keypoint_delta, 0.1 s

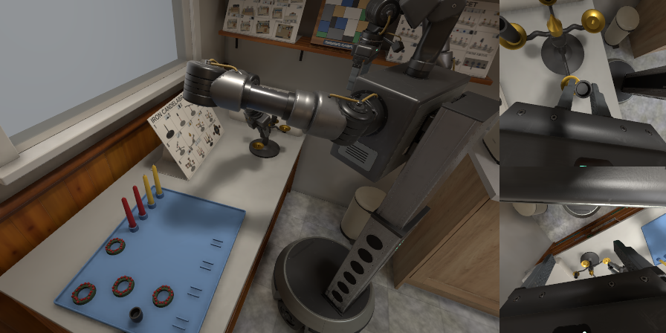R 389 304 844, 0 100 0, -61 0 -79, 110. L 104 579 927, 36 87 33, 68 0 -73, 28. Base. Camera 766, 5 64 77, 100 -8 0

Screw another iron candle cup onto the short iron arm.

R500500500 L534491541500498499517499489 B500500500
